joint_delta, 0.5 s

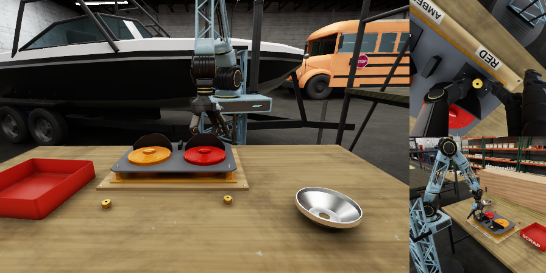R joints 42 20 20 136 -16 25 -127, 460 -174 72, 0 0 -100, -48 88 0, 19, tips 0 -23 176, 30 107 171, 0 19 178, -30 99 175. Torso joints 529. Base. Camera 1264 -262 341, -95 10 -31, 11 99 -1

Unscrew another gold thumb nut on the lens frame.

R444494439501547494694508t500495500i500501500m500505500r500501500 B500500500
